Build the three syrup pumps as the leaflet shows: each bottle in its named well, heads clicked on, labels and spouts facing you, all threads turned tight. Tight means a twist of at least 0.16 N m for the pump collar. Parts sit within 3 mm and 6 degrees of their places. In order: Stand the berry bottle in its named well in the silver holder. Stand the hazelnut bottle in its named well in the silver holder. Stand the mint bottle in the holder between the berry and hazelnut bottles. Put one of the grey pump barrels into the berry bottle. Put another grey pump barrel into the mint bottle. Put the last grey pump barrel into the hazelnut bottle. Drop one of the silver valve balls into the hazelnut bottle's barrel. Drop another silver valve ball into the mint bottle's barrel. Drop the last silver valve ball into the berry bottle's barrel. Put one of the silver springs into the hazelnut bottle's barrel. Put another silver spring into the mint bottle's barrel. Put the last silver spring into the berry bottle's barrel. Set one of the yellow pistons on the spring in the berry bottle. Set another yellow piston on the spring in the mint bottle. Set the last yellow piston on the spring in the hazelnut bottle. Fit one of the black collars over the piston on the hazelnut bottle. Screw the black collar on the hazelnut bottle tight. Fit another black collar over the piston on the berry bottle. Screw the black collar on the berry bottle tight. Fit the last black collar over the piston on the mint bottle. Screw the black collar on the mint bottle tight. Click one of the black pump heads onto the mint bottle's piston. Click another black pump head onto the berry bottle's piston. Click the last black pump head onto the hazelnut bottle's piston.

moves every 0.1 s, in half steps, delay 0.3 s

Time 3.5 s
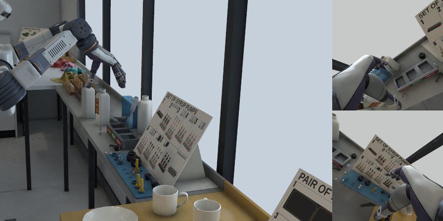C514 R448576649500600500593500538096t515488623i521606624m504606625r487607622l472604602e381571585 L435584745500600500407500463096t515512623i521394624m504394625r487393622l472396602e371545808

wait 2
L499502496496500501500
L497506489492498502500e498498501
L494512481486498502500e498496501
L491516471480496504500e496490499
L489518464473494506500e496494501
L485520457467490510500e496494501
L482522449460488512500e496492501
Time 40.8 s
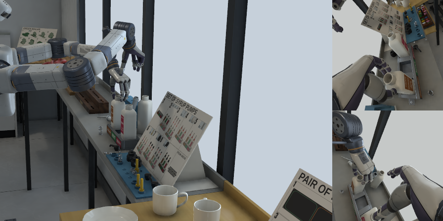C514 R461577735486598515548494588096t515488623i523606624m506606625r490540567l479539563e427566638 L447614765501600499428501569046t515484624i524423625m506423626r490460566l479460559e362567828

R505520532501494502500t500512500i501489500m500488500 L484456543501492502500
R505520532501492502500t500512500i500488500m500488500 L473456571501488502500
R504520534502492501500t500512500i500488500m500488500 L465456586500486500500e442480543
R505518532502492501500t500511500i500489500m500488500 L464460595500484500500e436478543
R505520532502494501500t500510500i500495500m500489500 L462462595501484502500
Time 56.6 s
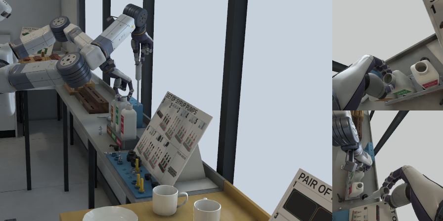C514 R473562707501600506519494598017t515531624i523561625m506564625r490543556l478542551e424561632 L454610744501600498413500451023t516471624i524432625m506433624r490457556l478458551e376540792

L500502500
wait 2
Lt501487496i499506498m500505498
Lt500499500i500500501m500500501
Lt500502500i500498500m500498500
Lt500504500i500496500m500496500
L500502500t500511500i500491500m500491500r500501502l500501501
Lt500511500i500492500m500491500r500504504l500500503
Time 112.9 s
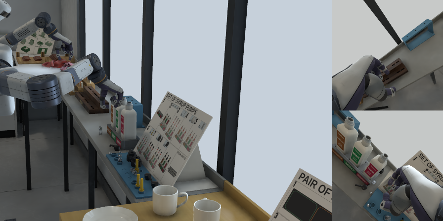C514 R449613695500600501584499555012t517528606i518566608m506544574r490541566l478539559e406574602 L366582845500600500407500463022t515479624i515427626m506457574r490460566l478461559e273575846

R523598514500512500500e523524528
R519586513500512500500e521528527
R514560510
R507542504499506498500
R504518501
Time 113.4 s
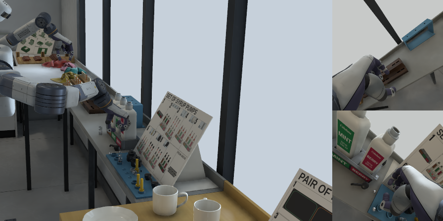C514 R455639697499600500591500542012t517528606i518566608m506544574r490541566l478539559e410581607 L366582846500600500407500463022t515479624i515427626m506457574r490460566l478461559e273576846

hold
hold
R500500500
hold
R500508500
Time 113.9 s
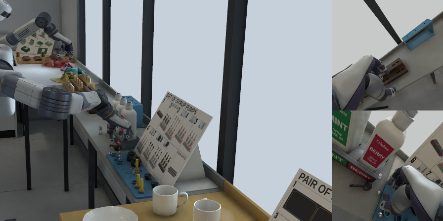C514 R457648699500600500593500538012t517528606i518566608m506544574r490541566l478539559e412585610 L366582846500600500407500463022t515479624i515427626m506457574r490460566l478461559e273576846

R500518500
R500532500
R500542500
R498548501
R498544501
R500536500
R500526500
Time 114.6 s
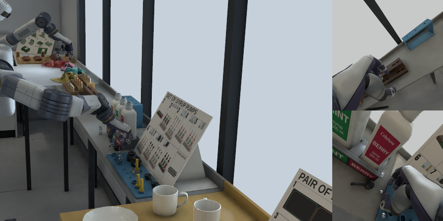C514 R457653699500600500593500538012t517528606i518566608m506544574r490541566l478539559e413587610 L366582846500600500407500463022t515479624i515427626m506457574r490460566l478461559e273576846

R500518500
hold
hold
R500504500501500502500
Rt500500501i499500501
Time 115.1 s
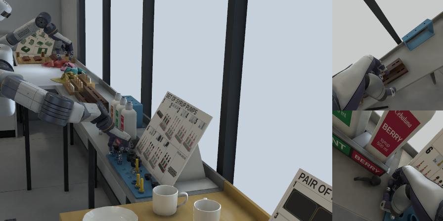C514 R457661699500600500593500538012t517528606i518566608m506544574r490541566l478539559e413591611 L366582846500600500407500463022t515479624i515427626m506457574r490460566l478461559e273576846

hold
Rt500504500i500496501
Rt500505500
Ri500495500
Ri500495500
hold
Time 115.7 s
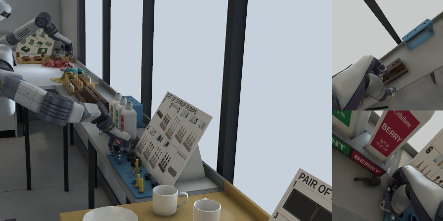C514 R457661699500600501593500538010t517529606i518565607m506544574r490541566l478539559e413591611 L366582846500600500407500463022t515479624i515427626m506457574r490460566l478461559e273576846

Rt500502500i500496500
Rt500502500i500496500
Rt500499500i500499500
Rm500500498r500500499l501500499
Rt500500499i500499499m500500497r500500498l501500498
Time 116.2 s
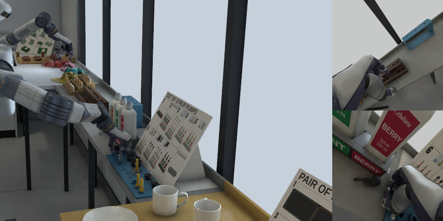C514 R457661699500600501593500538003t517533606i518559607m506544574r490541566l478539559e413591611 L366582846500600500407500463022t515479624i515427626m506457574r490460566l478461559e273576846

Rt501502499i500499500r500500497
Rm500500498
hold
hold
R498488499
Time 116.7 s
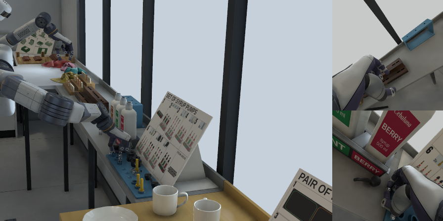C514 R457661699500600501593500538003t517533606i518558607m507544572r490541564l479539558e413591611 L366582846500600500407500463022t515479624i515427626m506457574r490460566l478461559e273576846

R498470499
R501442504e504470499
R501422510e504468499
R499404517e507464504
R498398521e509468508
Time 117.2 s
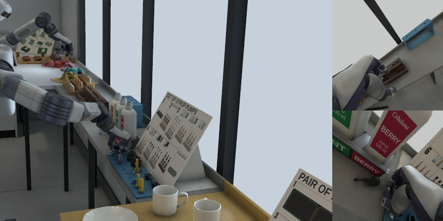C514 R457659699500600500593500538002t518534606i518558608m507544571r490541563l479539557e413590611 L366582846500600500407500463022t515479624i515427626m506457574r490460566l478461559e273576846

R499392525e515462514 Le500504500
R501392525
R499392525
R500392527t499500500i500498499l500501499
R498396528
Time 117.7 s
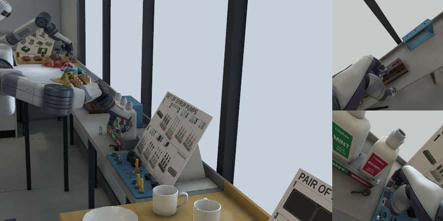C514 R457636703500600501593500538002t518534606i518558608m507544571r490541563l479539557e415581612 L366582846500600500407500463022t515479624i515427626m506457574r490460566l478461559e272575846

R498402536e521458535
R498428561e532464557
R498460589e541470586
R497488606
R498496609
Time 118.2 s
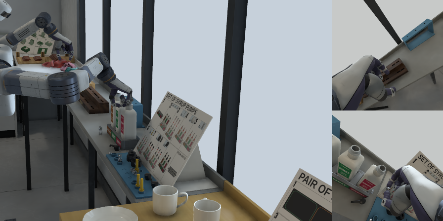C514 R457610710500600501593500538002t517534606i518558607m507544570r490541563l479540556e419572618 L366582845500600500407500463022t515479624i515427626m506457574r490460566l478461559e273576846

R495500602
R494502590
R495502566
R499500544
R500500521
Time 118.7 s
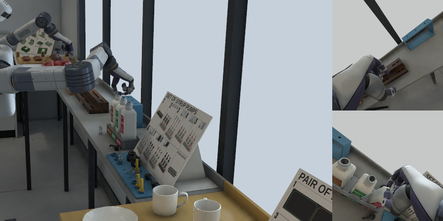C514 R456605731499600500593501538002t517534606i518558607m507544570r490541563l479540556e428568641 L366582846500600500407500463022t515479624i515427626m506457574r490460566l478461559e273576846

R500500506
hold
hold
hold
R500512500e500498500
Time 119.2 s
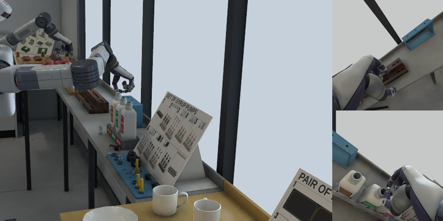C514 R455605744499600500593500538002t517534606i518558607m507544570r490541563l479540556e430568651 L366582846500600500407500463022t515479624i515427626m506457574r490460566l478461559e273576846

R500522500499500498500
R500526500
R502522499
R502514499
hold
